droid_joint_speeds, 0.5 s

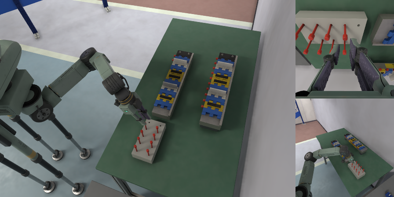R joints -49 99 65 107 89 92 140, 758 -71 142, 40 -14 -91, 33 94 -1, 22. Torso joints 586. Base. Camera 874 -586 1035, -9 58 -81, 100 3 -9

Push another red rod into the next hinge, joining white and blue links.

[-0.03, -0.06, 0.06, 0.07, 0.06, -0.05, -0.02, 0.82, 0.000, 0.000, 0.000, 0.000]
